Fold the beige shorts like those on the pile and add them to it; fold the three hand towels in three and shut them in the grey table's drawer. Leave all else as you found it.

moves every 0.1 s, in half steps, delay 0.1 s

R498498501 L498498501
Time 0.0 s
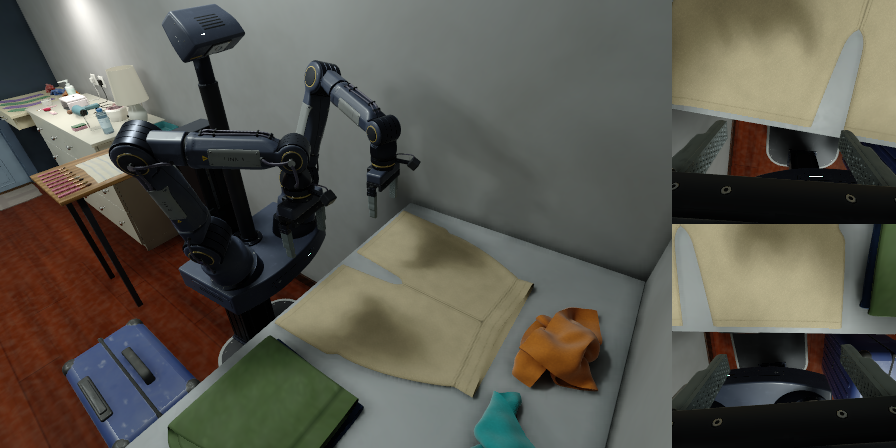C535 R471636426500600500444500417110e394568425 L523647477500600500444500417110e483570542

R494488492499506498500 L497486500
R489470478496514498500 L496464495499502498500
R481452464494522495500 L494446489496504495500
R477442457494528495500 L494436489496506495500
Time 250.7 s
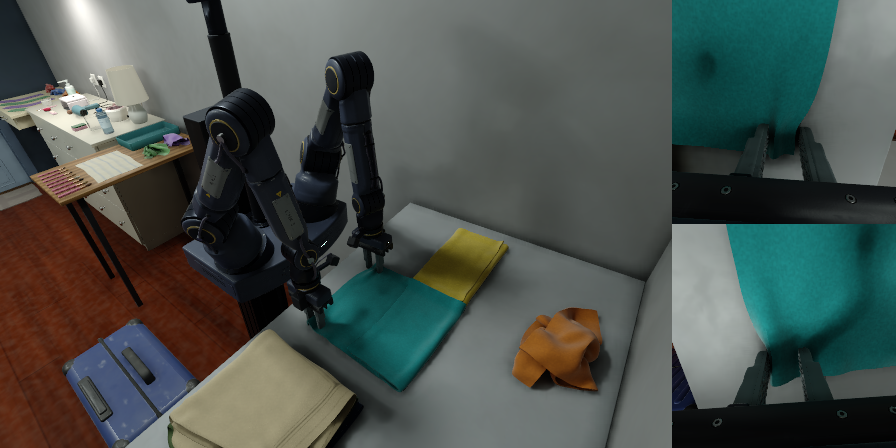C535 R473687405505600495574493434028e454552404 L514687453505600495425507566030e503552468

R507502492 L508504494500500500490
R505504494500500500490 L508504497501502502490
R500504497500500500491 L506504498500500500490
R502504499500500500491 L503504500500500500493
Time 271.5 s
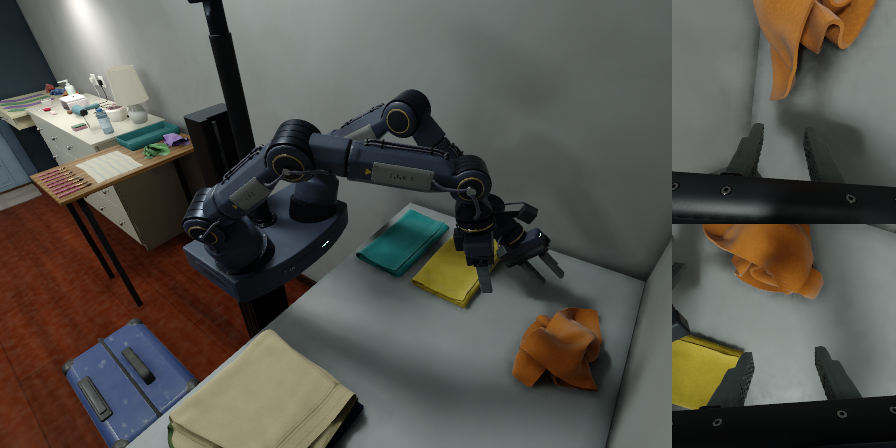C535 R567636387526596492469500405059e475568407 L621669415565564459446577534039e535575468

B515500500
B528500500
B534500500
B530500500
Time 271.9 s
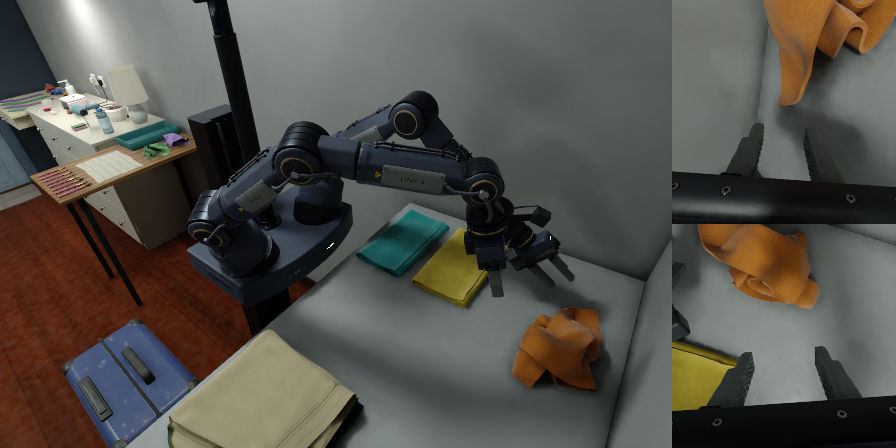C535 R572636382526596491469500405059e480569404 L627669410565564459446577534039e540576464

B515500500
hold
hold
hold
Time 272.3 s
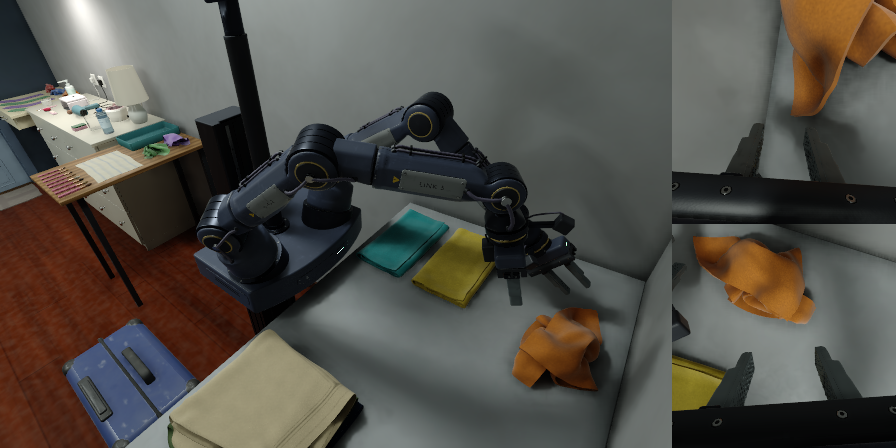C535 R577636378526596491469500405059e485567399 L632668407565564459446577534039e546575459

hold
hold
hold
hold
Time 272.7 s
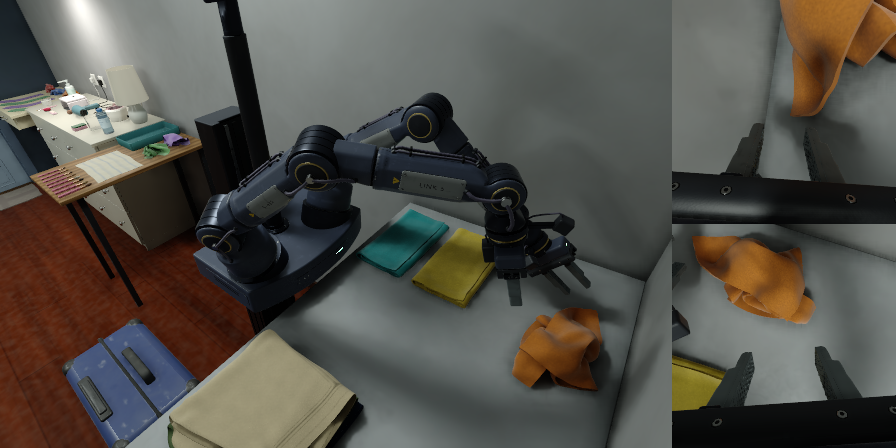C535 R577637378526596492469500405059e485568399 L632669406565564459446577534039e546576459

L501502502501508502500
R497500500 L508508501501516502497
L514512505502522503500
L512512503502526503500
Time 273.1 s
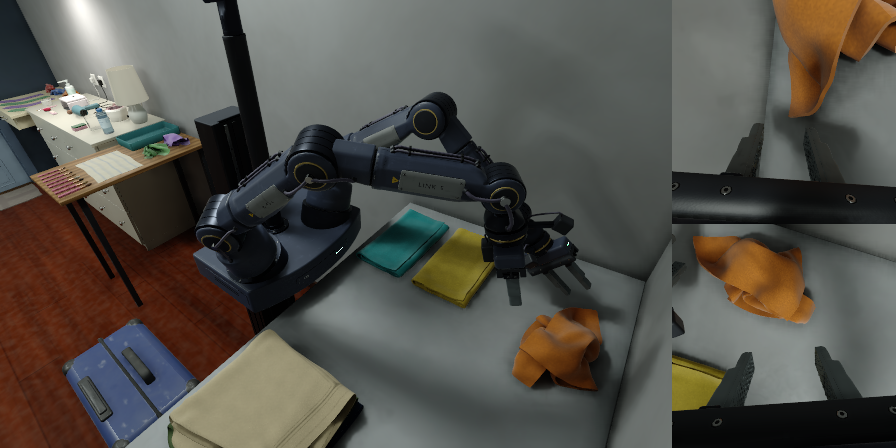C535 R577637378526596492469500405059e485568399 L634671407560566454448575540039e553578468

L513514500502530503500
L513516498504532502497
L512520496504532502500
L511522494502532503500
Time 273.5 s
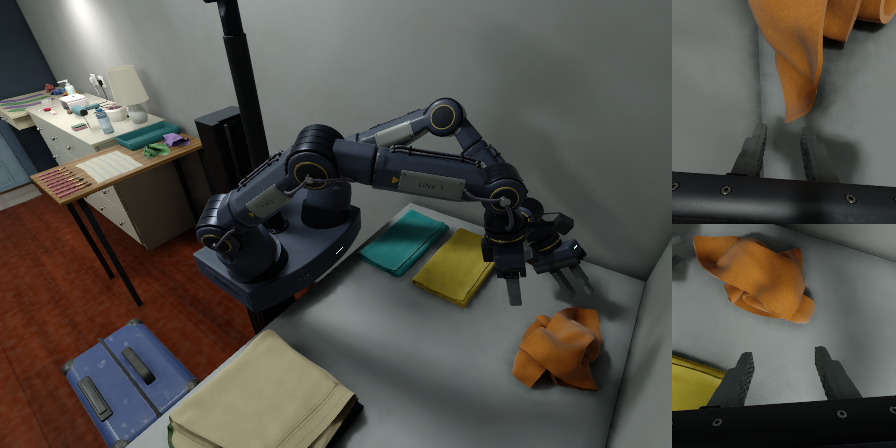C535 R577637378526596492469500405059e485568399 L637675406547568444457573553033e566589486

L511522494501530502500
L511524494501528502497
L507524492501524502500
L504520492502520503500
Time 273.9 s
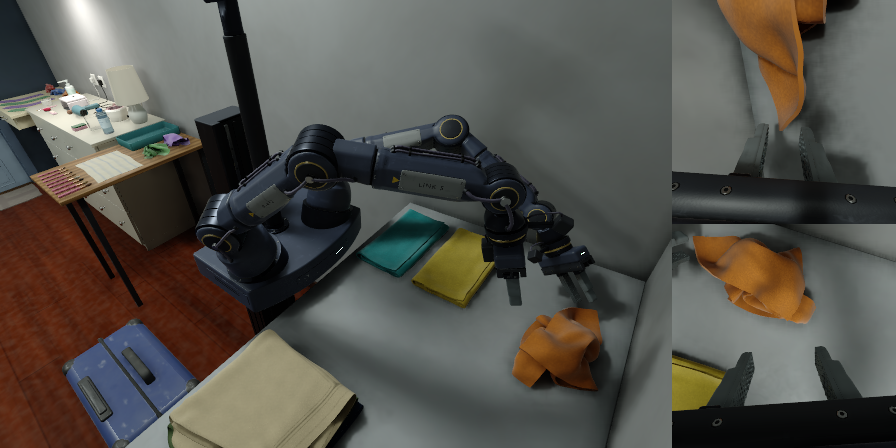C535 R577637378526596492469500405059e485568399 L640680405534570437468571562030e571606495

L501510494501512502500
hold
hold
hold
